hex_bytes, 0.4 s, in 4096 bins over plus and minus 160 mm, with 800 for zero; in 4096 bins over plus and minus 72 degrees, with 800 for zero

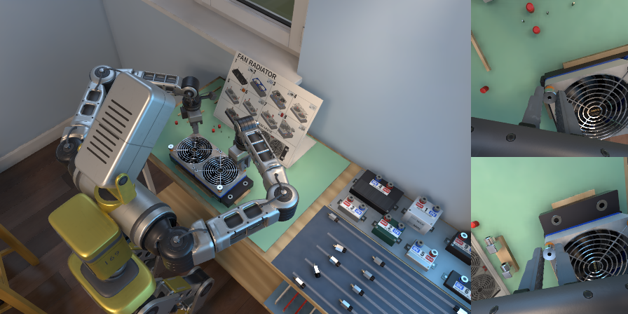R 35 1053 784, 0 100 0, -76 0 -65, 18. L -156 1054 968, 0 100 0, 28 0 -96, 19. Base. Camera 1938, 0 79 62, 100 0 0

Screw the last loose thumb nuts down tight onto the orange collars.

7FF7FE801801804DA7E318038018048047FEDA8E2A800800800
